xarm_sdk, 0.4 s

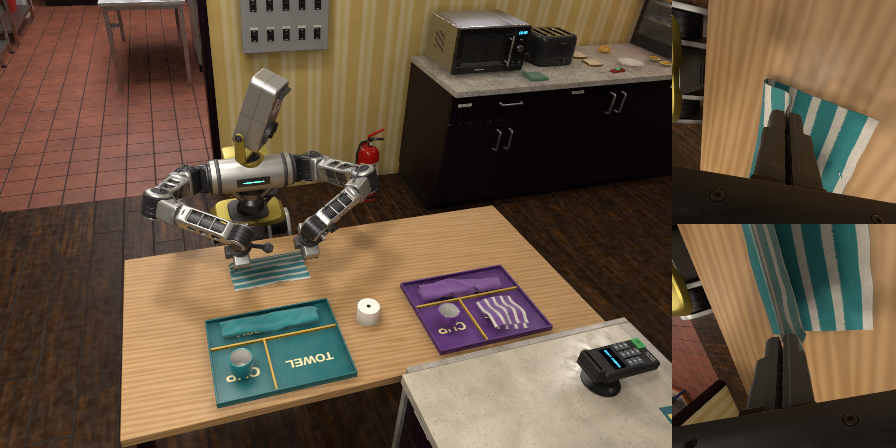R 392 -102 90, -54 0 -84, 84 0 -54, 2. L 378 117 76, -55 0 -84, 84 0 -55, 2. Base. Camera 1707 -229 1178, -77 26 -58, 29 95 4
right.set_servo_cartesian([391.7, -102.1, 90.5, -147.5, 0.0, 90.3])
right.set_gripper_position(14)
left.set_servo_cartesian([377.6, 116.5, 76.2, -146.9, 0.0, 90.0])
left.set_gripper_position(15)
base.move(0.0, 0.0, 0.0)

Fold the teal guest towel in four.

right.set_servo_cartesian([409.0, -101.3, 72.1, -142.0, -0.1, 90.2])
right.set_gripper_position(22)
left.set_servo_cartesian([392.3, 117.2, 60.7, -141.4, -0.2, 89.9])
left.set_gripper_position(23)
